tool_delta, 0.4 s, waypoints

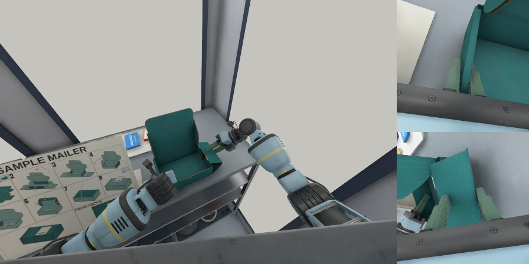R 66 521 447, -71 71 3, 67 66 34, 47. L -171 565 327, -29 74 61, 89 -2 45, 10. Base. Head -5 42. Camera 599, 0 67 74, 100 0 0

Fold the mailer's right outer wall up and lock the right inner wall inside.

R500485508488506495499 L494501507501503500498 B500500500
